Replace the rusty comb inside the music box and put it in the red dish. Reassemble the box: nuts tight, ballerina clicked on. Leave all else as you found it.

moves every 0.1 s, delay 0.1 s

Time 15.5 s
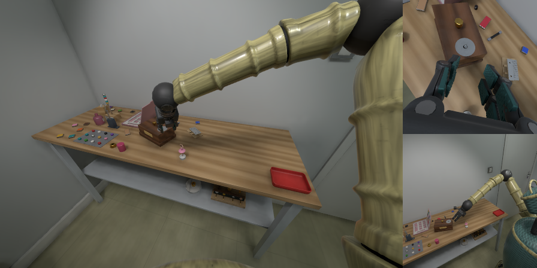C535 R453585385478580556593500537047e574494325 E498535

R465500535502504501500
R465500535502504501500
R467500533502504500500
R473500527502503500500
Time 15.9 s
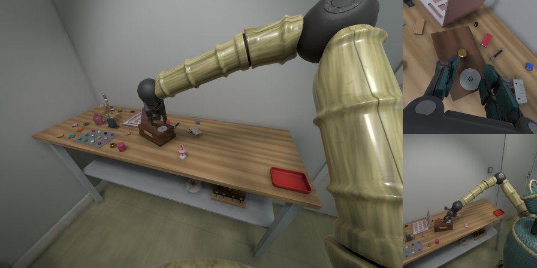C535 R438585400480579558595500531047e557499332 E498535

R481500518502502501500
R491500509
R498500503
hold
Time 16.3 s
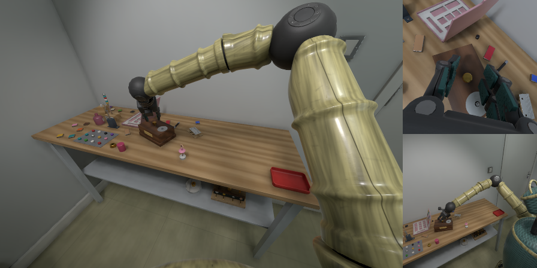C535 R429585408482578560596500528047e547502335 E498535

R500500500500501500500
hold
R500500500500500500500
R501501501500500500494
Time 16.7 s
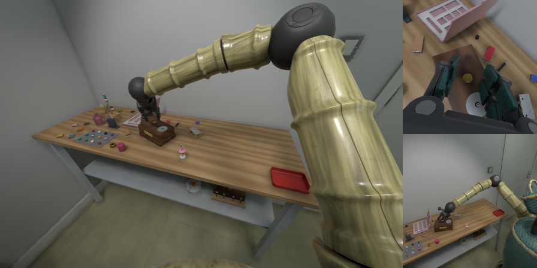C535 R429585408483578560596500527047e547502335 E498535

R500510504
R498518508500500500493
R497520508
R498515506
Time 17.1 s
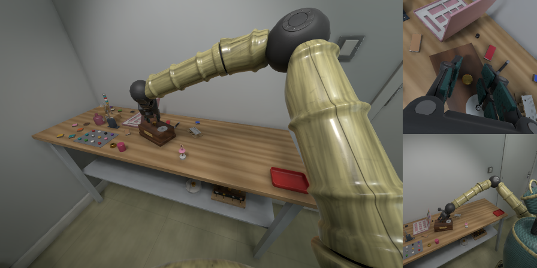C535 R429589410483578560596500527038e546504336 E498535

R499509502
hold
hold
R500499500500500500474
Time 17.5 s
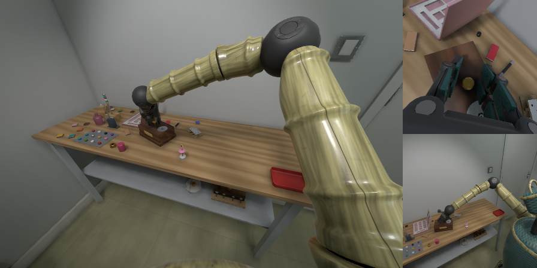C535 R428594412483578560596500528038e544506338 E498535

hold
hold
hold
hold
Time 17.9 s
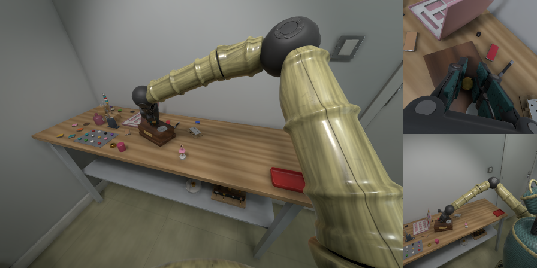C535 R428594412483578560596500527020e544506338 E498535

hold
R504499495
R509499490
R512500487
